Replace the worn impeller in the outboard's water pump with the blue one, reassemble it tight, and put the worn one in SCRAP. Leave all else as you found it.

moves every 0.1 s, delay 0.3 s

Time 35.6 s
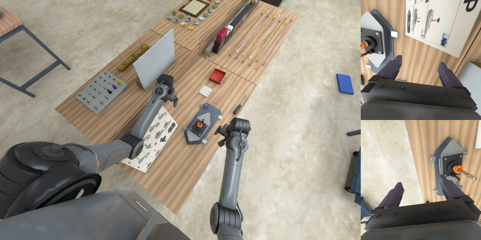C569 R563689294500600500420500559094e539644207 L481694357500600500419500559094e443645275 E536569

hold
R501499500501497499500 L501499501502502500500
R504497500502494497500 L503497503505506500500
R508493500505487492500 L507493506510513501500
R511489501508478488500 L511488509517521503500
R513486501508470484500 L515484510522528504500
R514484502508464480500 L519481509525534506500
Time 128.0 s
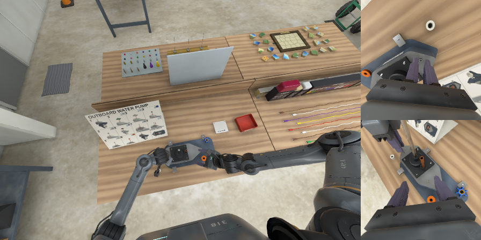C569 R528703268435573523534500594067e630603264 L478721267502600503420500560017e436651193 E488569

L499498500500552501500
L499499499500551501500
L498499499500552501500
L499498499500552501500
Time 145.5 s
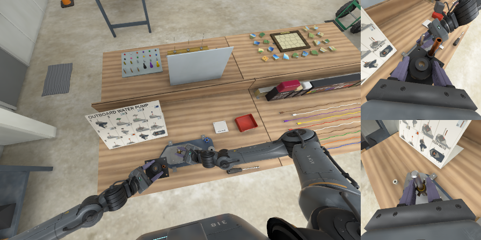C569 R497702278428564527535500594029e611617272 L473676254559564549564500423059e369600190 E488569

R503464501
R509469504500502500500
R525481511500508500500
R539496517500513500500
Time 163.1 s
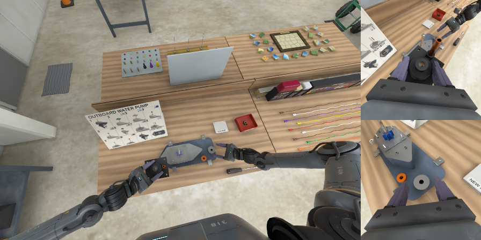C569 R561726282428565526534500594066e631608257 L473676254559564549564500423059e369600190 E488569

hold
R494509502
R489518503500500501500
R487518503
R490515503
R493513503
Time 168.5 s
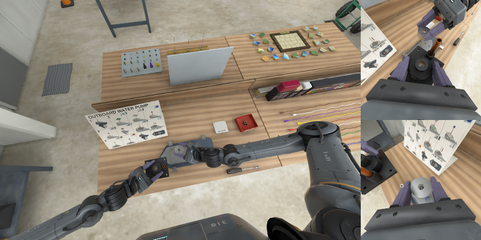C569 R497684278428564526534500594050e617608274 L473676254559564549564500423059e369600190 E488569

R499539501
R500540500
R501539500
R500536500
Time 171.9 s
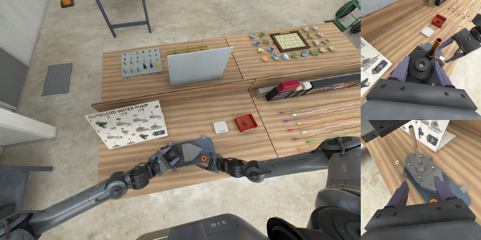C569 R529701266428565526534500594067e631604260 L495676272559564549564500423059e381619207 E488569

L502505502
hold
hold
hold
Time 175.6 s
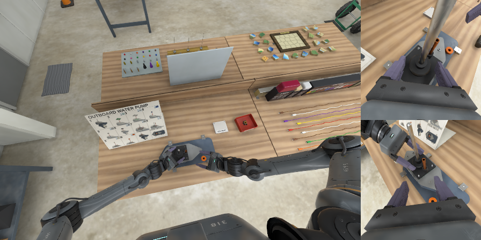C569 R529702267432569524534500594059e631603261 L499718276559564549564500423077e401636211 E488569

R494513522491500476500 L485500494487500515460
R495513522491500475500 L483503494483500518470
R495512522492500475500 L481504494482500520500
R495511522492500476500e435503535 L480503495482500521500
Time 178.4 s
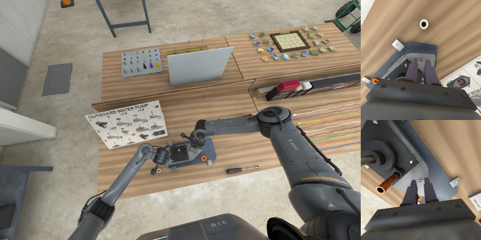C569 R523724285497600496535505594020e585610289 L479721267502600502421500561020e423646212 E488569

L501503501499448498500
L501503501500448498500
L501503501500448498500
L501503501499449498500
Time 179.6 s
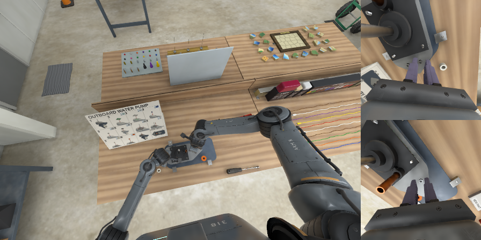C569 R523724286497600496535505594020e585610289 L480724268503600503466504406020e439651188 E488569

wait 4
R500505500 L499504501e495500504
R500509500 L498508501501499500500
R499509499 L498508501
R499506499 L500507499
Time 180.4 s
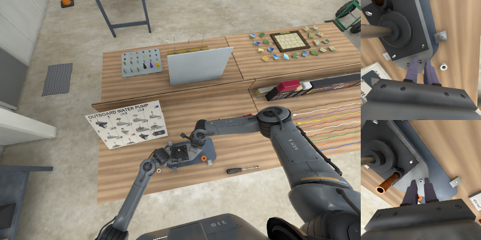C569 R523724286497600496535505594020e585610289 L480724268503600504465504406020e439651188 E488569

hold
R500501500 L500501501
R500500500500500500487 L500500501500500500488
L500500500
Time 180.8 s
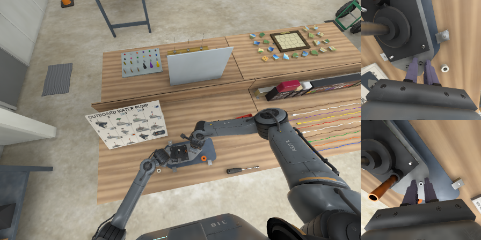C569 R523727285497600496535505594020e584611289 L479728268503600504466505406020e436651190 E488569

R500500500
hold
hold
hold
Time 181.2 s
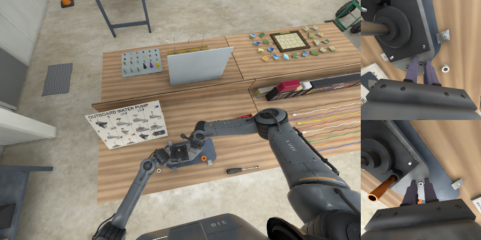C569 R523727285497600496535505594020e584611289 L479728269503600504466505406018e436651190 E488569

hold
R500500500500500500497 L500500500500500500497
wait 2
R500489500 L500490500
R498479500500499500500 L501481500500499500500
R494479502500495501500 L505480499499494500500
R488485503500490501500 L509484497499488499500
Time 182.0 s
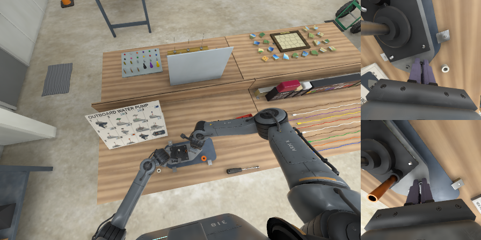C569 R523727285497600496535505594009e584611289 L479727268503600504466505406009e436651190 E488569

R481492503500485500500 L516490496500481499500
R476498504500482500500 L519497494499476499500
R475500504501481501500 L519500494499476499500
R479500504501482501500 L518501494499479499500
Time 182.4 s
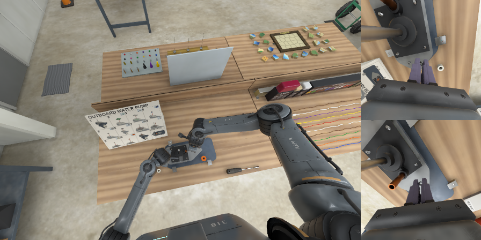C569 R519719286496600496525505597009e584607291 L482719268504600504479505402009e441651187 E488569

R488501502500489500500 L511501497500487500500
hold
L500500500
R500500500
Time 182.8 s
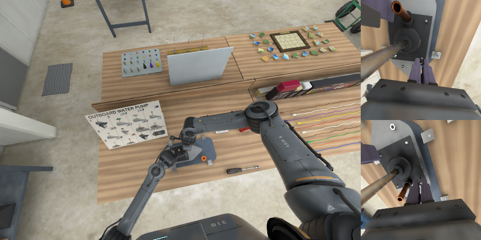C569 R509719288497600496498504600009e573606293 L490719265504600504512503401009e442651186 E488569

hold
hold
hold
hold
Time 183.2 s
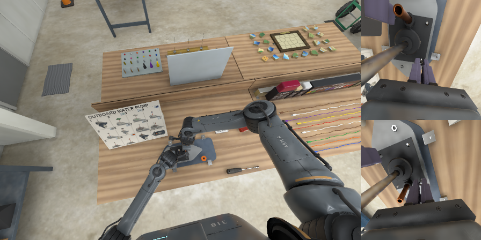C569 R509719288497600496497504600009e572606293 L490719265503600504513504401009e441651187 E488569

hold
R500501500500507500500 L500501500500507500500
R500502500500514500500 L500502500500514501500
R501502500500517499500 L500502500500517501500
R500502500499517499500 L500502500501518501500
R499502500499517499500 L500502500501518500500
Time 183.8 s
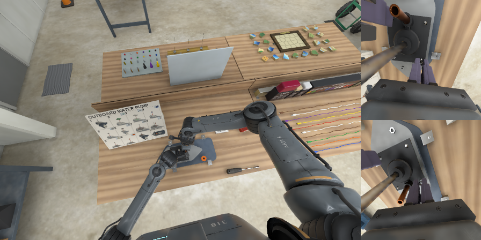C569 R509719288496600496504504600009e572607293 L490720265503600504506504400009e441651187 E488569

R500503499500517499500 L500503500500518500500
R500503500500517500500 L501503500500518501500
R501503500500515500500 L500503500501517501500
R500503501500509499500 L499503500500511500500e495500506
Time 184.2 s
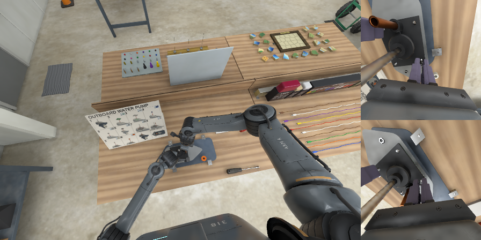C569 R509720288497600496530505595009e573610291 L490720265503600504479505402009e440651188 E488569

R499503500500504500500 L500503500500505500500
R499503500 L500503501
R501504499 L501504499
R500505499 L500504499
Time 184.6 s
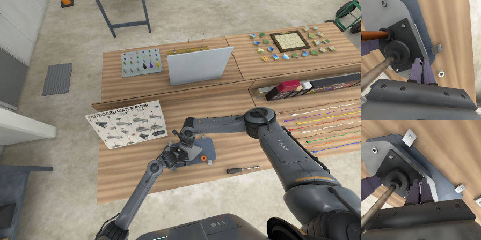C569 R509722288497600496547505588009e574612290 L490722265503600504460505409009e439651191 E488569

R500504500 L499504501
hold
R500501500 L500501500
hold
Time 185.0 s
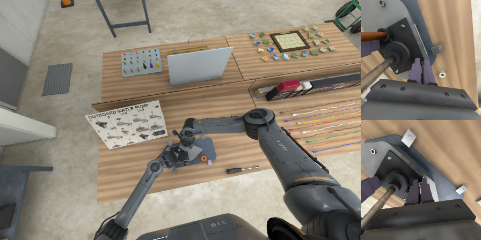C569 R509724288496600496547505588009e574613289 L490723265503600504459505409009e438651192 E488569

hold
R500501500499509499500 L500501500500509500500
R500501500499521499500 L500501500501521501500
R500501500499536499500 L500501500501538502500
R500501500498549498500 L500501500502552502500
R500501500498556497500 L500501500502558502500
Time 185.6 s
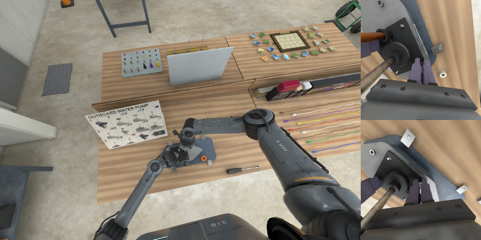C569 R509724288497600496552505585009e574614289 L490724265503600504454505411009e438651192 E488569

R500501500498557497500 L500501500502559503500e484496530
R500501500498557498500 L500501500502559503500
R500501499498557498500 L500501500503560503500
R500501499498557498500 L500501500503559502500
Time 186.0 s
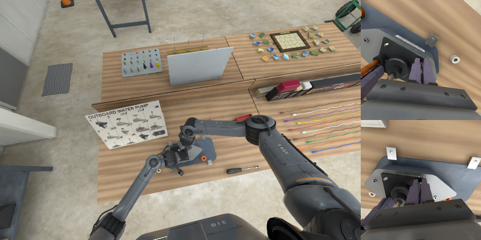C569 R509724288497600496594504535009e577619284 L490724265504600504408505462009e434650199 E488569

R500501499498557498500 L500500500502559503500
R500501499498557497500 L500500500502559503500
R500501499498557497500e499512486 L500500500502560503500e485482536
R499501499498557498500 L500500500503559503500
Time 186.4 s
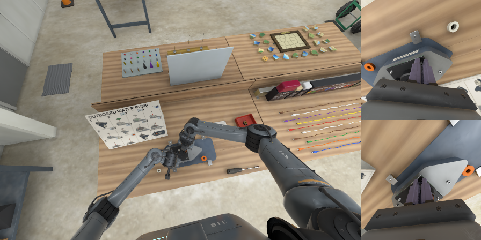C569 R509724288496600496587501452009e579626278 L490724265504600504412501547009e426647213 E488569

R499501499497557498500 L500500500503558503500
R499501499497557498500 L500500500502559503500
R499501499498556498500 L500500500502559503500
R499501499498556498500 L500500500502558502500
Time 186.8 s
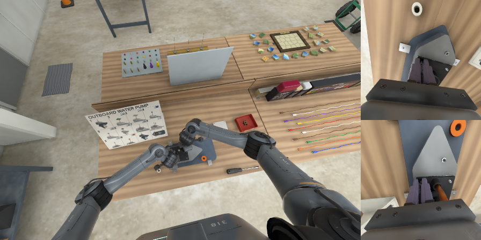C569 R509724288497600497521498402009e580632271 L490724265504600504482497598009e420640228 E488569

R499501499497557498500 L500500500503558502500
R499500499497557498500 L500500500503558502500
R499500499498554498500 L500500500502556503500
R499500499498542498500 L500500500502543502500
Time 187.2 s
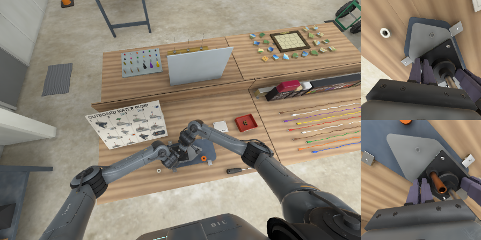C569 R509724288497600497440495420009e579638263 L490724265504600504565495576009e418632240 E488569

R499501499499528499508 L500500500502528501508
R499500499499515500500 L500500500501515501500
R499500499499506500500 L500500500500506501500
hold
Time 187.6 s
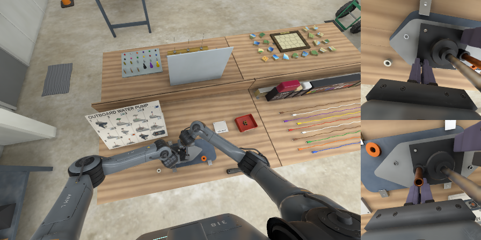C569 R509724288497600496401497485009e576643254 L490724265504600504600496507009e419625249 E488569

R500500500500499500500e502498504 L499500500500499500500
R501500500500492500500 L500500501500493499500
R500500501501483501500 L500500501500483499500
R499500500501466502500 L500500500499466499500
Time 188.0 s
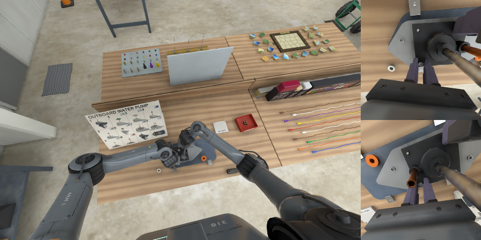C569 R509724288497600495400497499017e575644252 L490724265503600504600497492017e420624251 E488569

R500501500501451502500 L501501499498450498500
R501500501502444502500 L500501499498444498500e498517479
R500500500502442503500 L499500500499443498500
R500500500501443503500 L500500500499442498500
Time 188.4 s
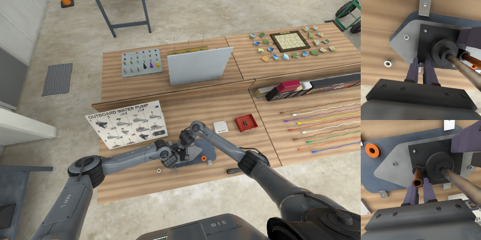C569 R509724287497600496405496471017e577642256 L490724265504600504598496520017e419627248 E488569

R500500500501443502500 L501501500498442497500
R501501500502443502500 L500501500498443497500
R500501501502442503500 L499501500498443498500
R500500500502442503500 L501500500498442498500
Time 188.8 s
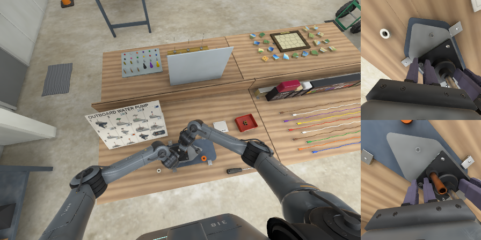C569 R509724288497600496460495408017e579636265 L490724265503600505548494588017e419634237 E488569

R500500500502443502500 L501500500498442498500
R500500500502442502500 L500501500498443498500
R500500500501442502500 L500501500499443498500
R501500500501443502500e495482518 L501500500499443498500e513511469
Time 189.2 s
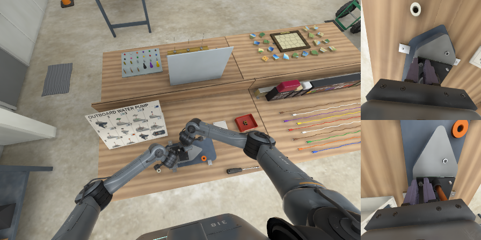C569 R509724288497600496545498411017e580630273 L490724265503600504463497593017e422642225 E488569

R500500500502443503500 L500500500499443498500
R499500501502442503500 L500500501499443497500
R500500500501442502500 L500500499498443497500
R500500500501443502500 L500500499498443498500
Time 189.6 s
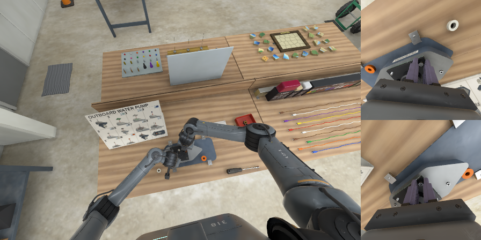C569 R509724288497600496597502477017e578624280 L490724265503600504405502531017e428648211 E488569

R500500500502446503500 L501500501499446498500
R500500500501460502500 L501500501500460499500
R500500500501475501490 L499500500500476499490
R499500501501488501500 L499500500500489499500
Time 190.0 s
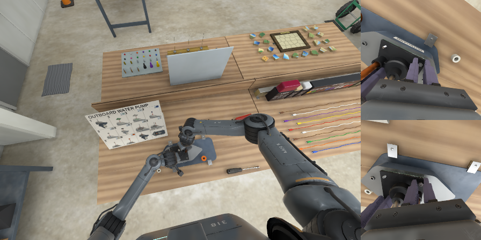C569 R509724288497600496580505560017e575616287 L490725265503600503416504446017e435651197 E488569

R500500500500495500500 L500500500500496500500
hold
R500500500500501500500 L500500501500501500500
R500500500500508500500 L499500500500507500500e496499506
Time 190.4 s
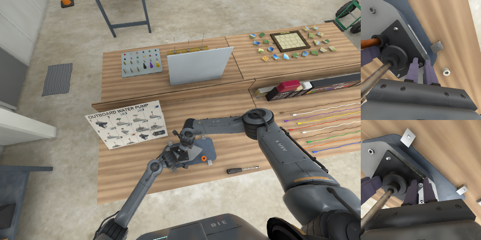C569 R509725288496600496547505588017e573613289 L490725265504600504446505416017e438651192 E488569

R500500500499517499500 L500500500501517501500
R499500500499534499497 L500500500502534502497
R499500500499549498500 L500500500502550502500
R499500500498556498500 L500500501502557502500
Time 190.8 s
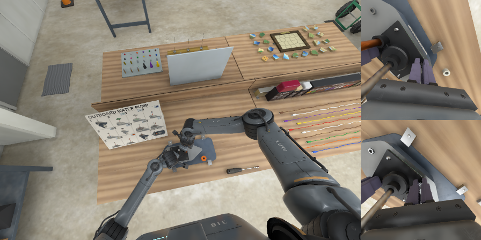C569 R509725288496600496550505587009e573613289 L490725265504600504443505418009e437651194 E488569

R500500500498558498500 L500500501502558503500
R500500500498558498500 L500500501503558503500e481492534
R500500500498557498500 L500500501503558502500
R500500500498557498500 L500499501502558502500
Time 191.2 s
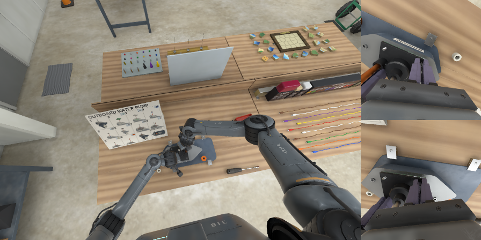C569 R509725288497600496592504538009e576619284 L490725265504600504405504471009e433650201 E488569

R500500500498558498500 L500499501502558503500
R500500500498558498500e501513486 L500499501503558503500e485484536
R500500500497557498500 L500499501503558502500
R500500500497557498500 L501499501502558502500
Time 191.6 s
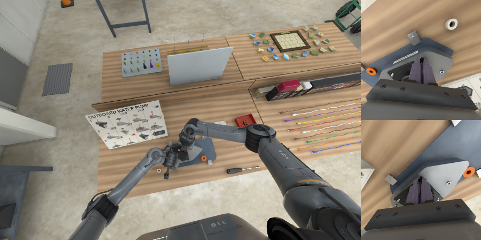C569 R509725288497600497588501453009e579626278 L490725265504600504416501554009e426646215 E488569

R500500500498558497500 L501499500502557503500
R500500499498558497500 L501499500503557503500
R500500499497557498500 L501499500503558502500
R500500499497557498500 L501499500502558502500
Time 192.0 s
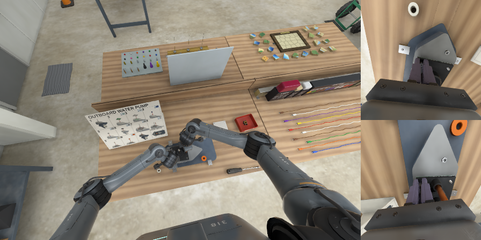C569 R509725288496600496521497402009e580632271 L490725265504600504488497599009e420639230 E488569

R500500499497557497500 L500499500502557503500
R500500499498558497500 L500499500503557503500
R500500499498555498500 L500499500503555502500
R500500499498540499500e496507486 L500499500502541501500e502484518
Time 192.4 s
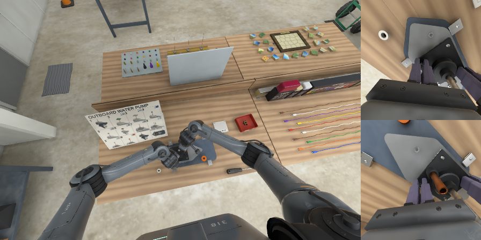C569 R509725288497600496438495422009e579638262 L490725265504600504569495572009e419632241 E488569

R500500499498524499508 L500499500501524501508
R499500499499512500500 L500499500501512501500
R499500499500505500500
L500499500500501500500
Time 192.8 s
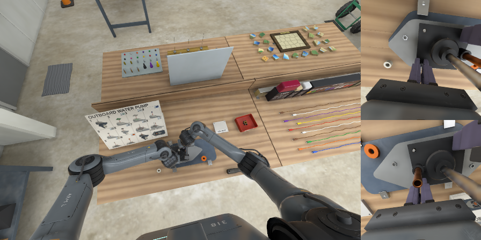C569 R509725288497600496401496487009e577643254 L490725265504600504600496504009e420624251 E488569

hold
hold
hold
hold
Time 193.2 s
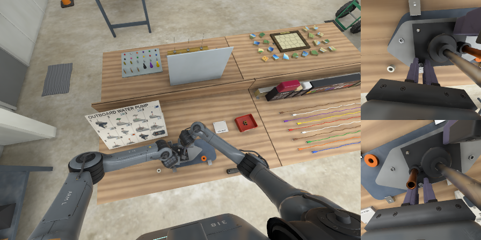C569 R509725288497600496400497499017e576644252 L490725265504600504600497492017e420623252 E488569

hold
R500499500500493500500 L500500500500493500500
R500499500500483501500 L500500500500483499500
R500500500501466502500 L500500499499466499500
R500500500502450502500 L500500500498451498500
R501500500502444502500 L500500500498444497500
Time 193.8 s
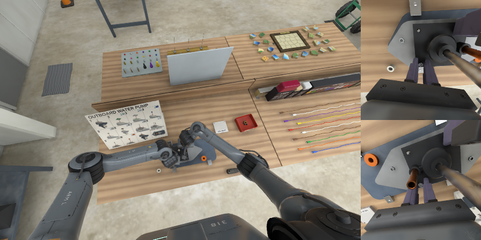C569 R509725288497600496400497494017e576644253 L490725265504600504600497497017e420623252 E488569

R500500500501443502500 L499500500498442498500
R500500500501443502500 L499501500498442498500
R501500501502443503500 L501501500498443498500
R500500500502442503500 L500500500498443498500
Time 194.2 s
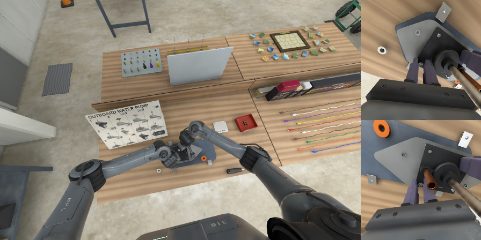C569 R509725288497600496425495434017e578639261 L490725265504600504581494559017e418630243 E488569

R501500500501442502500 L501500500499443498500
R499499500501443502500 L500500500499443498500e507515474
R500500500502443502500 L500500500498443498500
R500500500502443503500 L501499500498443497500
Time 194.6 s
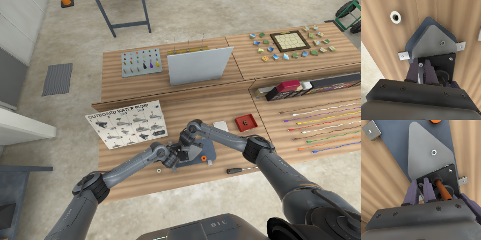C569 R509725288497600496503496400017e580634269 L490725265504600504506496600017e420638232 E488569

R500500500501443503500 L501500499499442497500
R500500500502442502500e495482518 L500500500499442498500
R500499500502442502500 L500500500498443498500
R500499501501443503500 L500500500498443498500
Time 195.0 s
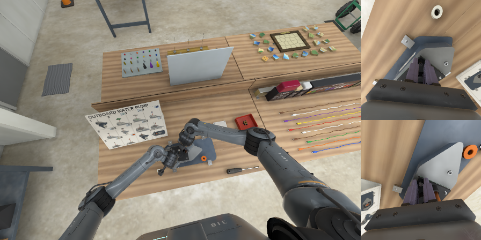C569 R509725288497600496579500438017e579627277 L490725265504600504427500569017e424645219 E488569

R500500500501443503500 L500500500499443498500
R500500500502442503500 L500500500499443498500e511504475
R499500500502445502500 L500500500499446498500
R500500501502459501500 L501499501499460498500
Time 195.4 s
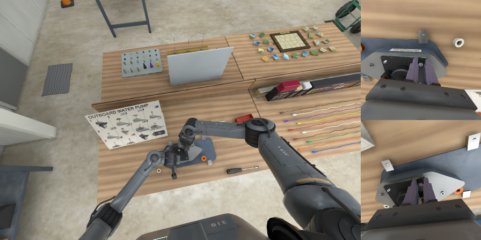C569 R509725288497600496598504521017e577620284 L490725265503600504401504487017e432650204 E488569

R500500500501476501490 L500500500500477499490
R500499500500488501500 L500500500500489500500
L500500500500496500500
R500500500500499500500
